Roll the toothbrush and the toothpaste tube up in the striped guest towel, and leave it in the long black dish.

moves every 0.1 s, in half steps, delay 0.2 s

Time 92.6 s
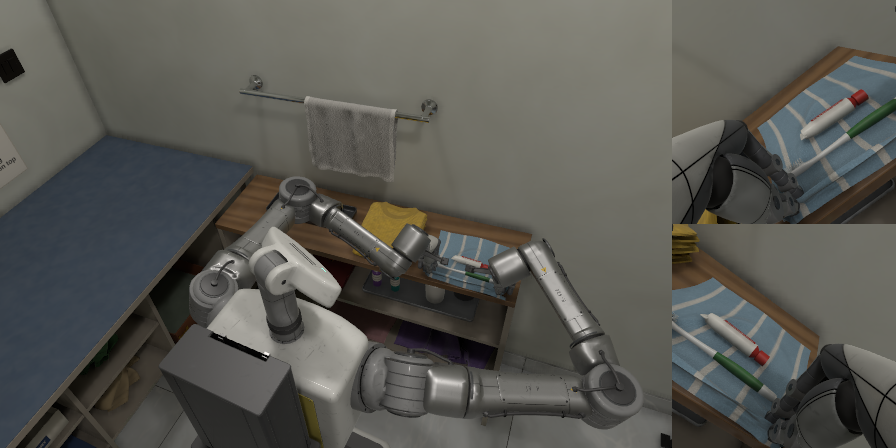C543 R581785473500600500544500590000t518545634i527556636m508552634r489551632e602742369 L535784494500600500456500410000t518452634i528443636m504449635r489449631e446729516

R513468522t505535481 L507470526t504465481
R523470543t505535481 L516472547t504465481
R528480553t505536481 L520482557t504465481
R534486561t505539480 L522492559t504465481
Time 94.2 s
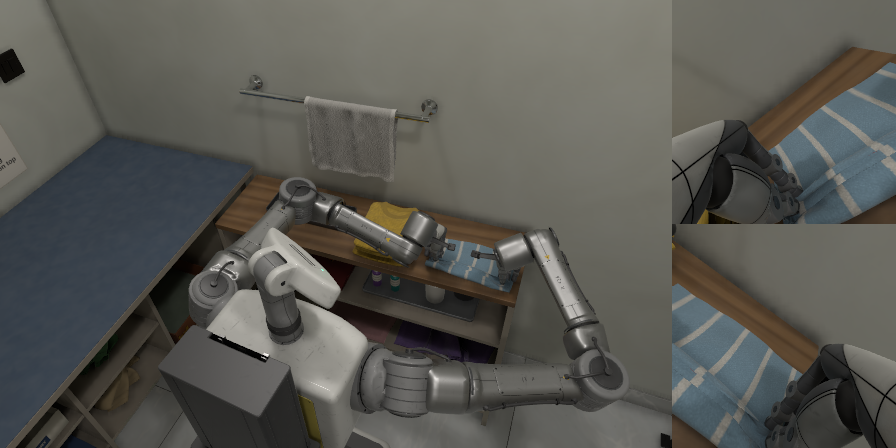C543 R588786487500600499544501590000t516537636i525549634m507547632r489551632e601747382 L543786509500600500456500410000t518452634i528443636m504449635r489449631e446730516

Rt506545479 Lt504465481
Rt506545479 Lt504465481
Rt506544478 Lt504465481
Rt506544478 Lt504465481
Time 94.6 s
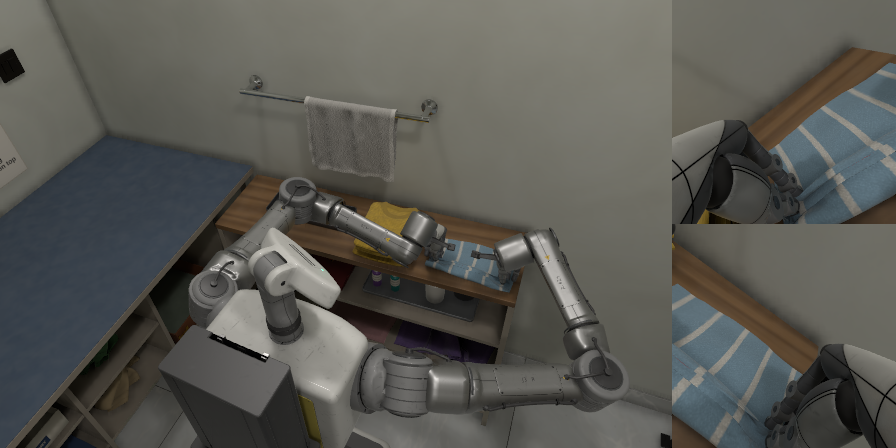C543 R588786487500600500544500590000t516538636i525550634m507548632r489551632e601747381 L543786509500600500456500410000t518452634i528443637m504449635r489449631e446730516

Rt506544478m498493497 Lt504465481
Rt506544478 Lt504465481
Rt506544478 Lt504465481
Rt506544478 Lt504465481
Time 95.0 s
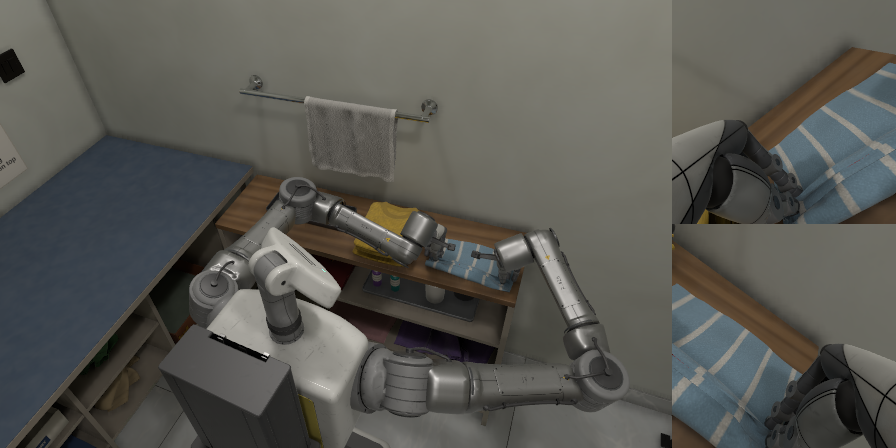C543 R588786487500600500544500590000t516538636i525550634m507548632r489551632e601747381 L543786509500600500456500410000t518452634i527443636m504449635r489449631e446730516

Rt506544478 Lt504465481
Rt506544478 Lt504465481
Rt506544478 Lt504465481
Rt506544479 Lt504466481
R502496500t505535484i496489494m499498499r500504500 Lt503475487i494518492m502506495r500496501
R502494500t502515494i500506501m499508502r500511501 L494498502t500495496i497503498m502495499r500491501
Rt500499498i500514502m500515502r500517502 Lt498511500i496491500m502487500r500489500
Rt499495499i500514501m500518503r500511500 Lt497515501i495492499m501486500
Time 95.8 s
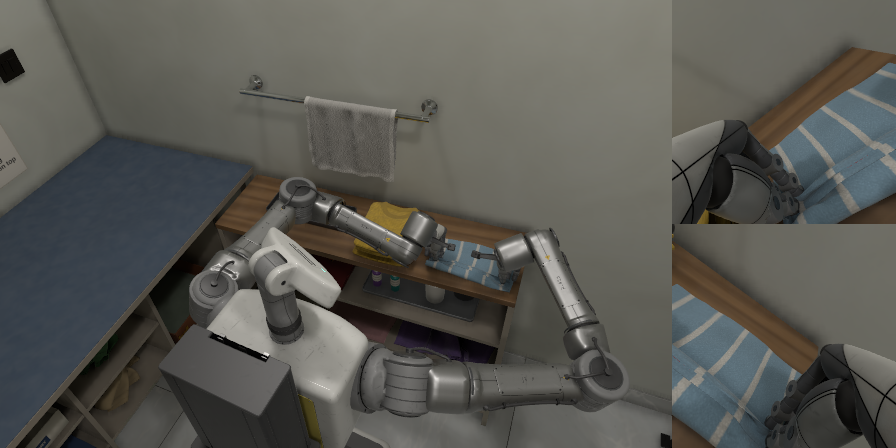C543 R588786487500600500544500590000t516538636i525551634m507549632r489553631e601747381 L543786509500600500456500410000t518451634i530445636m505447635r489447632e446730516

Rt499493500i499513500m500513502r500505499 L496498502t497517502i497491498m501487501r500492500
Ri499505500m500505501 Lt499507501i499495500m500495501
Rt500499500 Lt500501500i500498500m500500501
R498494498i500499500 L498494498m500502500
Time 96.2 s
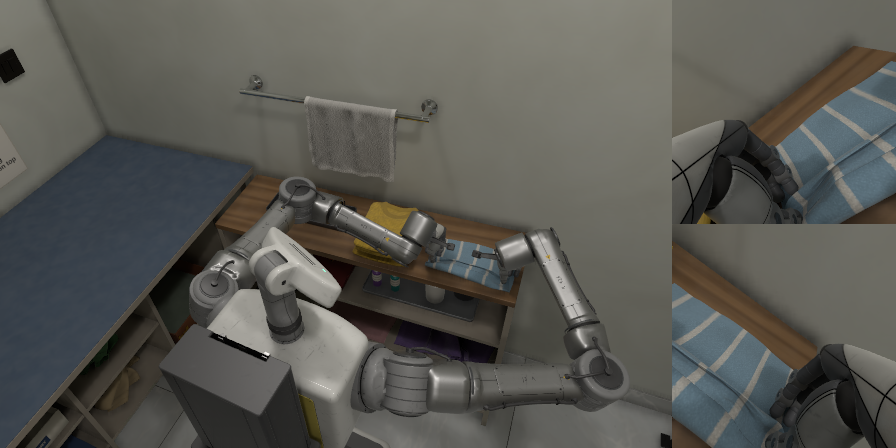C543 R588786487500600500544500590018t516534634i525568636m507567635r489567632e601747381 L542786510500600500456500410019t516467634i525432635m507431635r489434632e446729516

R498480498 L498482498i500501500
R498464500 L498466500
R498456500 L498454500
R498456498 L498454498
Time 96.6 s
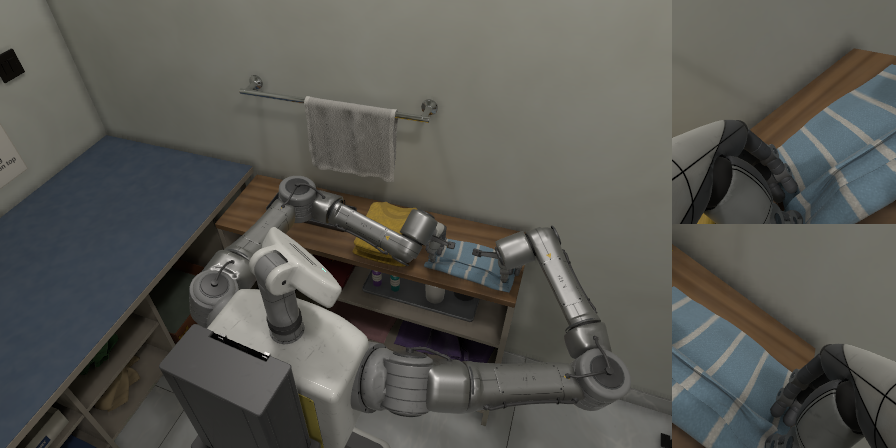C543 R588783487500600500544500590017t516534634i525567636m507567635r489567632e601746381 L542784510500600500456500410017t516466634i525433635m507433635r489433632e446729516

R498468498 L496470498
hold
hold
hold
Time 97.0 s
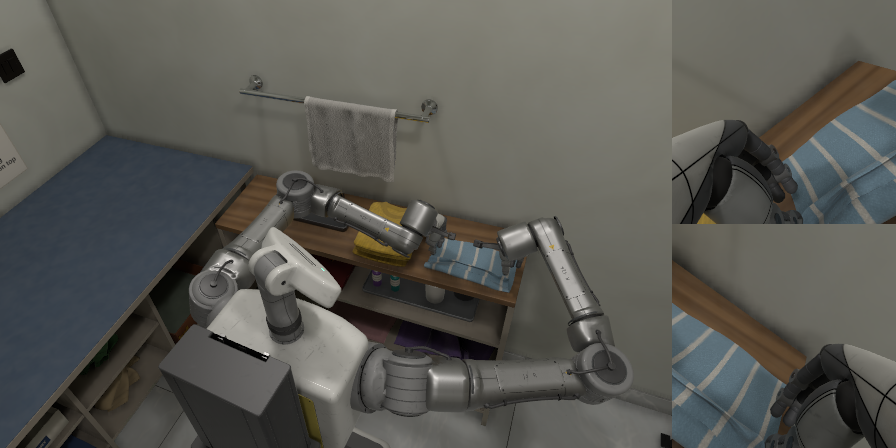C543 R588776487500600500544500590017t516534634i525567636m507567635r489567632e602742382 L542776510500600500456500410016t516466634i525433635m507433635r489433632e446724516

hold
Lt501493500i501489502m500496501r500499500
Lt505472495i503460499m500476506r499488503
Lt510448481i504436487m500442501r497458502
Lt512444472i502435474m498418480r494431488
